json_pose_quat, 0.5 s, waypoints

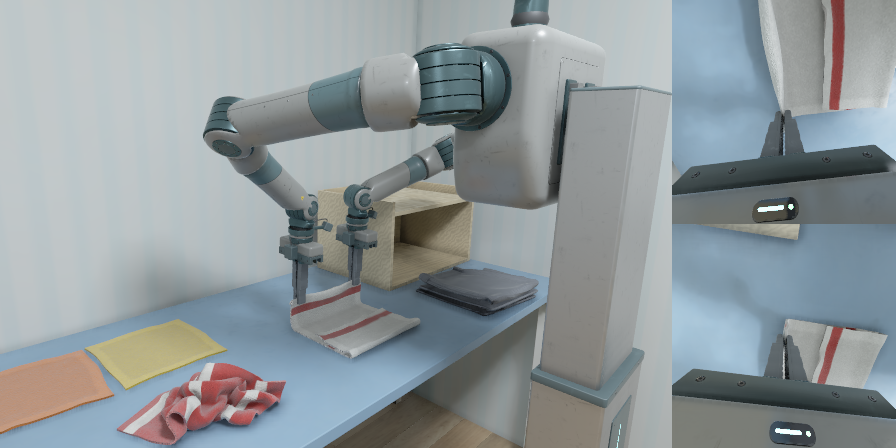R 581 -110 85, 4 0 -100, -100 0 -4, 4. L 581 108 85, 5 0 -100, -100 0 -5, 4. Base. Camera -346 895 563, 69 -69 -22, -70 -71 1
{"right": {"position": [0.581, -0.110, 0.085], "rotation": [0.014, -0.706, 0.708, -0.017], "gripper": 0.004}, "left": {"position": [0.581, 0.108, 0.085], "rotation": [0.016, -0.707, 0.707, -0.016], "gripper": 0.004}, "base": [0.000, 0.000, 0.000]}

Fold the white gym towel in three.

{"right": {"position": [0.508, -0.110, 0.112], "rotation": [0.053, -0.704, 0.706, -0.052], "gripper": 0.002}, "left": {"position": [0.508, 0.109, 0.112], "rotation": [0.055, -0.705, 0.705, -0.051], "gripper": 0.002}, "base": [-0.001, 0.000, 0.000]}
